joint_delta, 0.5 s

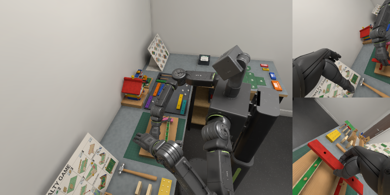R joints 88 -1 -107 87 102 -38 -22, 384 192 898, 0 -2 -100, -21 98 -2, 22, tips 15 21 105, 17 56 106, 4 55 105, -8 34 55, -18 33 50. L joints 128 116 -84 127 110 -75 -6, 331 403 1181, 32 -13 -94, -87 37 -34, 81, tips 13 10 103, 18 -89 104, 3 -90 105, -11 -90 102, -24 -88 86. Torso joints 720. Base. Camera 90 776 1845, 38 -65 -66, -89 -46 -7

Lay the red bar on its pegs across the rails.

R422470555439458448442485t501527490i500489497m500487494r500500500l500500500 L500501499500500501500500 B500500500
